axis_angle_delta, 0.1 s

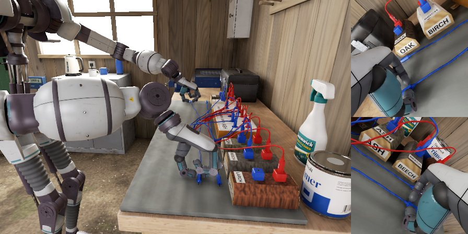R 762 -379 18, 5 -15 -99, 100 -6 6, 4, tips 24 41 133, 27 75 135, 8 54 93. L 719 424 19, 5 15 -99, -98 -18 -7, 4, tips 24 -41 133, 26 -76 135, 9 -55 93. Base. Camera 741 -882 377, -9 94 -33, 100 9 0

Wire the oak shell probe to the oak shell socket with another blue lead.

right position: 0.0 0.0 -0.5; rotation: -0.62 -0.79 0.00 0.1; gripper: 0.3; thumb: 0.0 0.0 0.0; index: 0.0 0.0 0.0; middle: 0.0 0.0 0.0
left position: 0.0 -0.1 -0.6; rotation: -0.54 0.79 0.29 0.1; gripper: 0.4; thumb: 0.0 -0.1 0.0; index: 0.0 0.1 0.0; middle: 0.0 0.0 0.0
base: 0.0 0.0 0.0
